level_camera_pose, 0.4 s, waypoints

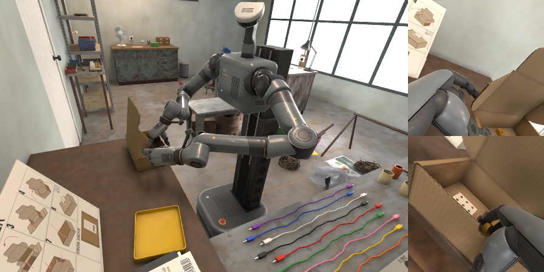R -213 601 909, 0 100 0, -80 0 -60, 73, tips 17 -13 122, 29 108 123, 6 43 75, -13 40 67. L -188 484 715, -49 38 79, 86 5 51, 33, tips 17 -13 124, 27 -82 125, 6 -44 75, -13 -41 66. Base. Camera 614, 2 49 87, 100 -4 0
R447650477500600500420500440073t500500500i500500500m500500500r500500500 L453621429451538579586505551033t500500500i500500500m500500500r500500500 B500500500

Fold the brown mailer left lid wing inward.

R446652477503600503420504440070i500498500r500500499 L452621437445540573583513555031t500501500i500505500
